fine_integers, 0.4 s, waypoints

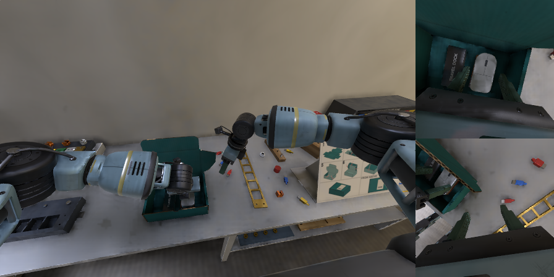R 531 -144 927, 6 22 -97, 82 -57 -8, 68. L 485 27 850, 37 -2 -93, -3 -100 1, 66. Base. Camera 165 -13 1386, 76 -12 -64, -15 -99 0
53054,-14447,92681,-26295,-13681,-2262,6837,48465,2727,84967,30735,-413,5824,6561,0,0,0

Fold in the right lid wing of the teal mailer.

54769,-14015,93468,-23447,-17267,-2768,6837,47028,5339,87036,30347,-4658,4858,6561,8,2,0
